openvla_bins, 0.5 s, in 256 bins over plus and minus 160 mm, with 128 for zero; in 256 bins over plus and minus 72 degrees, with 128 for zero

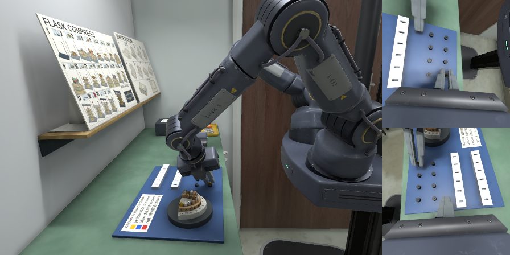R 1 137 790, -4 94 -33, -99 1 14, 0. L 54 160 666, 37 66 65, 93 -27 -25, 8. Camera 368, -5 -96 -27

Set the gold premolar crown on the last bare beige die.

127 128 128 128 128 128 1 132 126 127 126 131 119 1
